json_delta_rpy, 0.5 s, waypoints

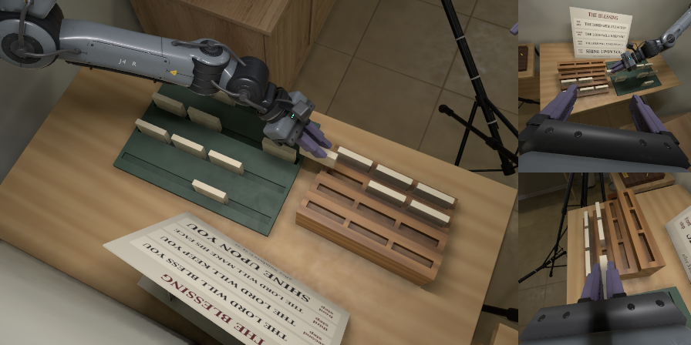R 366 -160 157, 70 25 -67, 35 -94 0, 13. L 438 114 407, -5 -78 -63, -100 2 5, 94. Base. Camera 587 -453 998, -30 19 -94, 66 75 -6

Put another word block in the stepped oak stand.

{"right": {"position": {"x": 62.3, "y": 24.5, "z": -30.3}, "rotation": {"roll": 0.1, "pitch": 0.1, "yaw": 0.0}, "grip": 0.00}, "left": {"position": {"x": 0.1, "y": -0.4, "z": -0.1}}, "base": {"forward": 0.2, "left": -0.4, "turn_left": 0.0}}
